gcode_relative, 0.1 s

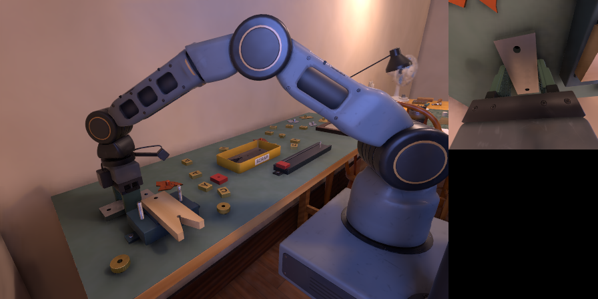R 492 366 16, -2 0 -100, -100 -2 2, 48. Base. Camera -29 500 316, 71 -61 -35, -66 -75 -5

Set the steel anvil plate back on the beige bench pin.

G91 G1 X-0.1 Y0.8 Z17.9 A0.0 B0.0 C0.0 S34.0
